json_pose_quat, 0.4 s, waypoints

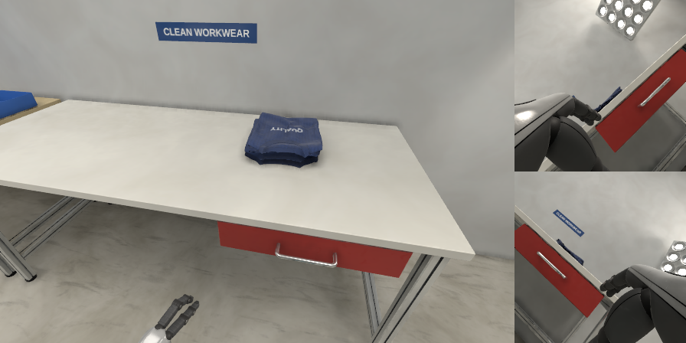R 319 -246 722, 73 12 -67, 66 11 74, 96, tips 15 -12 123, 21 105 124, 4 106 125. L 389 214 732, 72 -18 -67, -65 17 -74, 96, tips 15 12 123, 21 -103 125, 4 -107 125. Base. Head 12 34. Camera 192 18 1291, 81 17 -56, 20 -98 0
{"right": {"position": [0.319, -0.246, 0.722], "rotation": [0.263, 0.590, 0.697, 0.311], "gripper": 0.096, "thumb": [0.015, -0.012, 0.123], "index": [0.021, 0.105, 0.124], "middle": [0.004, 0.106, 0.125]}, "left": {"position": [0.389, 0.214, 0.732], "rotation": [0.248, -0.560, 0.723, -0.319], "gripper": 0.096, "thumb": [0.015, 0.012, 0.123], "index": [0.021, -0.103, 0.125], "middle": [0.004, -0.107, 0.125]}, "base": [0.000, 0.000, 0.000], "head": [0.202, 0.599]}

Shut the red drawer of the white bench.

{"done": true}
